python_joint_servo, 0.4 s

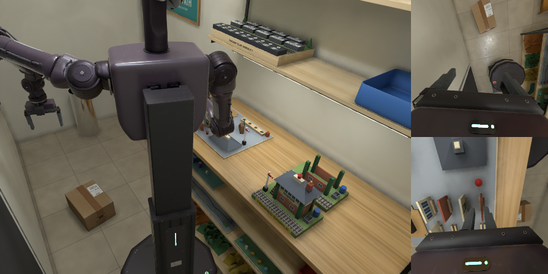R joints 8 11 -9 91 60 -104 109, 464 -299 77, 1 0 -100, -32 95 -1, 20. L joints -48 121 12 96 -48 16 118, 437 463 173, 0 0 -100, 0 -100 0, 110. Torso joints 860. Base. Camera -814 142 941, 76 -28 -59, -31 -95 5
right.servo_j([0.142, 0.195, -0.150, 1.587, 1.055, -1.811, 1.901])
right.gripper.move(0.020)
left.servo_j([-0.839, 2.110, 0.211, 1.668, -0.842, 0.287, 2.067])
left.gripper.move(0.110)
torso.move(0.860)
base.move(0.000, 0.000, 0.000)

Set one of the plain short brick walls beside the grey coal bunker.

right.servo_j([0.155, 0.195, -0.168, 1.575, 1.065, -1.820, 1.933])
